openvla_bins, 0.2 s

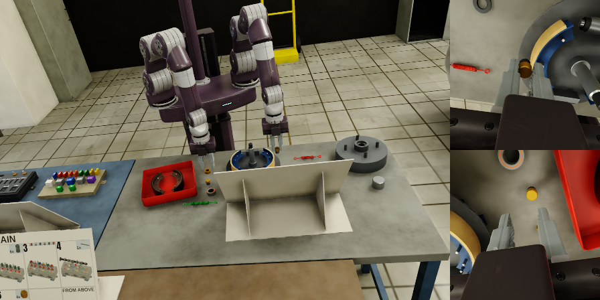R -71 62 1419, 15 82 55, -99 9 14, 32. L 203 -13 1373, 15 82 55, -99 10 13, 17. Base. Camera 1773, -15 -82 -55

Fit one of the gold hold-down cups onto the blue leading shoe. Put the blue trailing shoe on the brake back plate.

121 132 129 128 128 128 87 112 132 143 128 128 128 0 128 128 128
